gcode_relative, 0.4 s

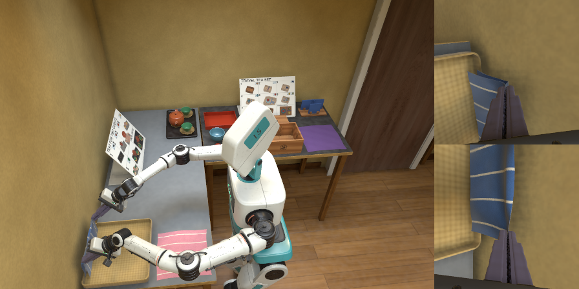R 791 -63 951, 74 9 -67, 67 -11 73, 2. L 792 159 948, 73 -9 -67, 68 10 73, 2. Base. Camera 310 938 2227, -8 -75 -65, -99 11 0

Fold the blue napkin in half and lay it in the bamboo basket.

T1 G91 G1 X6.4 Y-0.3 Z-5.1 A0.0 B0.0 C0.0 S2.4
T2 G91 G1 X6.2 Y-0.8 Z-4.3 A0.0 B0.0 C0.0 S0.0
